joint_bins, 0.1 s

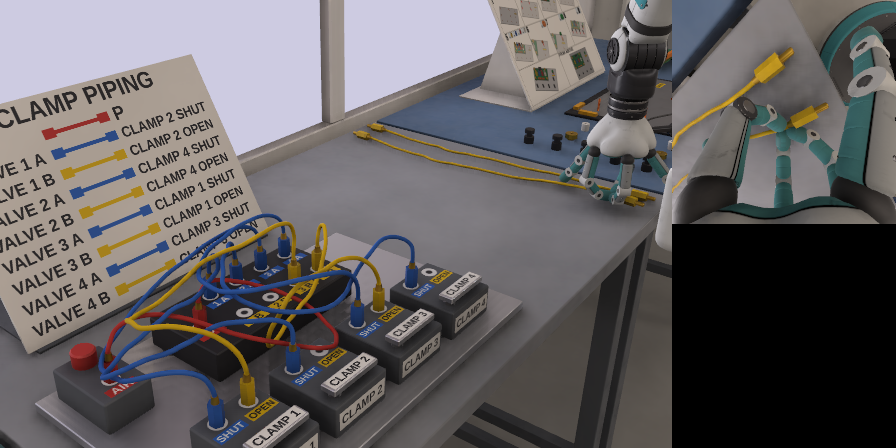R joints 47 48 110 0 22 -137, 390 -349 14, 1 0 -100, 1 100 0, 3, tips 0 -9 133, 100 -33 139, 7 8 133, -6 6 133, -99 -32 141. Torso joints 801. Base. Camera -2 843 558, 57 -69 -45, -77 -64 -1

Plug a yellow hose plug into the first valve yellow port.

128 126 129 128 129 128 0 128 128 128 126 129 129 128 128 128 128 128 128 129 128 128 128 128 128 128
